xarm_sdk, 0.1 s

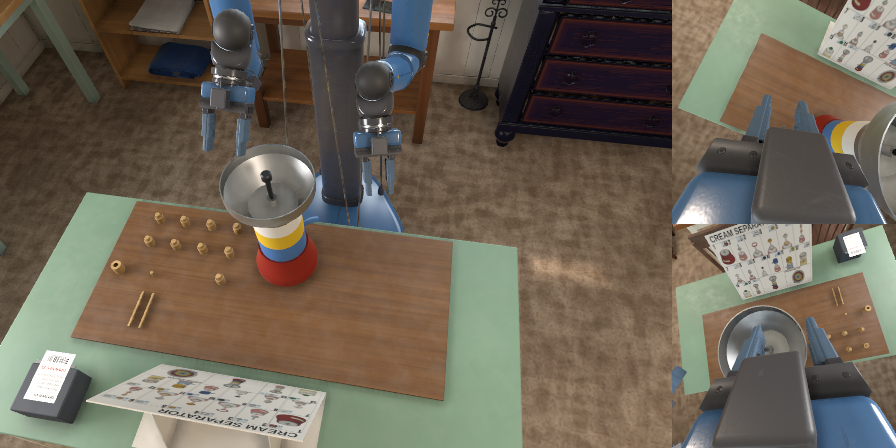R 496 -112 470, 68 -4 -73, -7 -100 -1, 60. L 472 203 362, 62 16 -77, 25 -97 0, 36. Base. Camera 1107 253 1197, -53 -13 -84, -17 98 -4
right.set_servo_cartesian([496.4, -112.2, 469.9, -179.3, -42.9, -4.5])
right.set_gripper_position(542)
left.set_servo_cartesian([472.2, 203.0, 361.9, -180.0, -39.9, 14.2])
left.set_gripper_position(322)
base.move(0.0, 0.0, 0.0)

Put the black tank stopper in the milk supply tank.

right.set_servo_cartesian([495.6, -167.0, 459.7, -180.0, -42.9, -7.5])
left.set_servo_cartesian([471.9, 202.1, 362.2, -179.9, -39.9, 14.2])
base.move(-0.1, -0.1, 0.0)
